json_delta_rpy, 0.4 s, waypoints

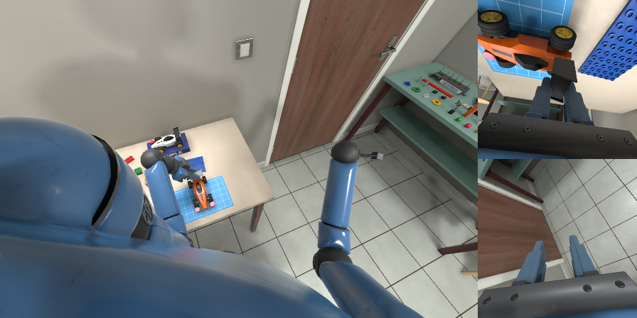R 661 -195 209, 61 -30 -74, -77 -44 -46, 39. L 387 378 90, 38 -36 -85, 69 73 0, 24. Base. Camera 95 29 837, 50 23 -83, 41 -91 0

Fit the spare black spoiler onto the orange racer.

{"right": {"position": {"x": -0.1, "y": -0.2, "z": 0.0}}, "left": {"position": {"x": 0.6, "y": 0.2, "z": -6.6}, "rotation": {"roll": 0.2, "pitch": -0.3, "yaw": -1.1}, "grip": 0.01}, "base": {"forward": 0.1, "left": -0.1, "turn_left": 0.0}}
